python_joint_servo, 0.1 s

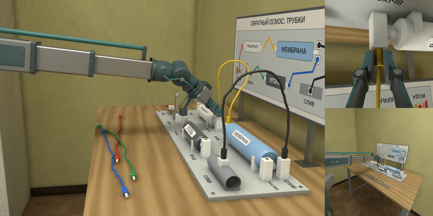R joints 44 83 150 167 21 -38 -28, 754 -615 929, 66 -34 -67, 46 89 0, 13. Torso joints 687. Base. Camera -339 -1092 1209, 81 54 -22, 55 -83 1
arm.servo_j([0.772, 1.446, 0.150, 0.167, 0.366, -0.660, -0.492])
arm.gripper.move(0.013)
torso.move(0.687)
base.move(0.000, 0.000, 0.000)

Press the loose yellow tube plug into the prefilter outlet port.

arm.servo_j([0.772, 1.447, 0.150, 0.167, 0.366, -0.660, -0.491])
arm.gripper.move(0.024)
